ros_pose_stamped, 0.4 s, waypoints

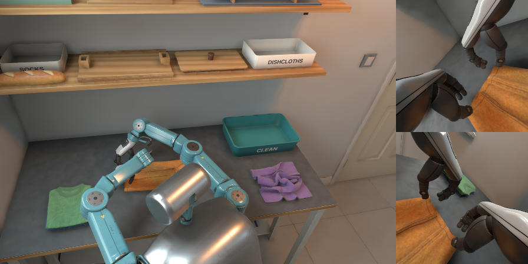R 718 -78 850, -5 1 -100, 25 97 0, 25, tips 15 26 125, 21 67 125, 4 67 125. L 621 -15 850, 3 -4 -100, -77 -64 0, 26, tips 15 -26 124, 21 -67 125, 4 -67 126. Base. Camera -237 417 1950, 53 -55 -64, -68 -73 7
right_pose: {position: {x: 0.7183, y: -0.0779, z: 0.8505}, orientation: {x: -0.126, y: -0.992, z: -0.004, w: 0.027}}
right_gripper: {position: 0.0252}
right_thumb: {thumb_x: 0.0148, thumb_y: 0.0265, thumb_z: 0.1246}
right_index: {index_x: 0.0209, index_y: 0.0666, index_z: 0.1254}
right_middle: {middle_x: 0.0040, middle_y: 0.0668, middle_z: 0.1251}
left_pose: {position: {x: 0.6214, y: -0.0152, z: 0.8500}, orientation: {x: 0.904, y: -0.427, z: 0.022, w: 0.013}}
left_gripper: {position: 0.0257}
left_thumb: {thumb_x: 0.0146, thumb_y: -0.0265, thumb_z: 0.1243}
left_index: {index_x: 0.0208, index_y: -0.0672, index_z: 0.1253}
left_middle: {middle_x: 0.0039, middle_y: -0.0670, middle_z: 0.1255}
base: {forward: 0.0000, left: 0.0000, turn_left: 0.000}

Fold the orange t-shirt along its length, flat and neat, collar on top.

right_pose: {position: {x: 0.7189, y: -0.0755, z: 0.8215}, orientation: {x: -0.125, y: -0.992, z: -0.004, w: 0.027}}
right_gripper: {position: 0.0251}
right_thumb: {thumb_x: 0.0146, thumb_y: 0.0264, thumb_z: 0.1246}
right_index: {index_x: 0.0208, index_y: 0.0667, index_z: 0.1254}
right_middle: {middle_x: 0.0040, middle_y: 0.0669, middle_z: 0.1251}
left_pose: {position: {x: 0.6221, y: -0.0134, z: 0.8207}, orientation: {x: 0.905, y: -0.424, z: 0.025, w: 0.010}}
left_gripper: {position: 0.0254}
left_thumb: {thumb_x: 0.0148, thumb_y: -0.0264, thumb_z: 0.1242}
left_index: {index_x: 0.0207, index_y: -0.0672, index_z: 0.1253}
left_middle: {middle_x: 0.0039, middle_y: -0.0671, middle_z: 0.1255}
base: {forward: 0.0000, left: -0.0001, turn_left: 0.000}
